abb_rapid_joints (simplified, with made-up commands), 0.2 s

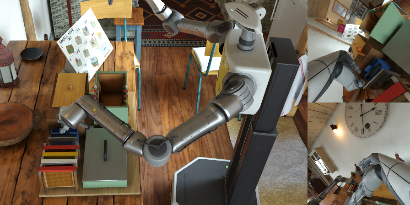R joints 51 49 7 87 -77 77 -142, 604 -222 571, -15 92 -37, 96 23 18, 104, tips 9 -10 133, 25 112 135, 7 113 135, -11 113 131. L joints 55 49 -37 79 88 -61 -60, 800 270 204, 41 0 -91, -17 98 -8, 10, tips 15 -31 135, 17 -69 136, 7 -47 81, -11 -43 72. Torso joints 716. Base. Camera 381 1365 1379, 2 -75 -67, -99 -9 6
T_ROB_R: MoveAbsJ [50.9,49.2,6.8,87.4,-76.7,77.0,-141.9], v10, fine, tool0;
T_ROB_R: g_MoveTo 103.7;
T_ROB_R: Set_thumb [8.8,-10.0,133.1];
T_ROB_R: Set_index [24.9,112.2,134.9];
T_ROB_R: Set_middle [6.5,112.7,135.3];
T_ROB_R: Set_ring [-11.4,113.1,131.3];
T_ROB_L: MoveAbsJ [55.4,49.4,-36.6,78.9,88.1,-60.9,-60.4], v10, fine, tool0;
T_ROB_L: g_MoveTo 10.4;
T_ROB_L: Set_thumb [15.4,-31.4,134.5];
T_ROB_L: Set_index [16.9,-68.9,135.7];
T_ROB_L: Set_middle [6.8,-47.2,80.6];
T_ROB_L: Set_ring [-10.7,-43.3,71.8];
Set_torso [715.5];
Set_base [0.0,0.0,0.0];

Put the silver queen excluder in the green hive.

T_ROB_R: MoveAbsJ [51.0,49.2,6.8,87.3,-76.7,77.0,-141.9], v10, fine, tool0;
T_ROB_R: Set_thumb [8.8,-9.9,133.1];
T_ROB_L: MoveAbsJ [55.1,48.2,-36.9,76.4,88.4,-60.8,-63.0], v80, fine, tool0;
T_ROB_L: g_MoveTo 10.3;
T_ROB_L: Set_thumb [15.8,-31.4,134.6];
T_ROB_L: Set_index [16.8,-69.3,135.7];
T_ROB_L: Set_middle [6.4,-47.3,80.5];
T_ROB_L: Set_ring [-10.7,-42.6,71.2];
Set_base [-0.1,0.2,0.0];
